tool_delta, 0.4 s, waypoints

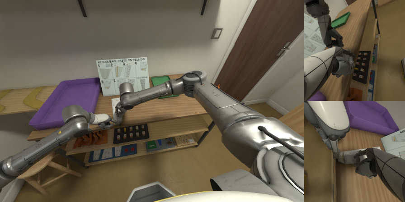R -182 573 438, 26 96 -14, -84 29 45, 0, tips 27 86 102, 31 119 131, 6 44 70, -11 40 64. L -282 576 330, -9 99 -11, -61 -14 -78, 0, tips 27 -84 102, 31 -118 131, 5 -43 69, -10 -41 64. Base. Head -14 44. Camera 604, 0 70 72, 100 0 0

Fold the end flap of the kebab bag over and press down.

R500500510506499501500t500500501i500502499m500499499r500500500 L481485484493500498500t500500501i500500500m500500499r500500500 B500500500
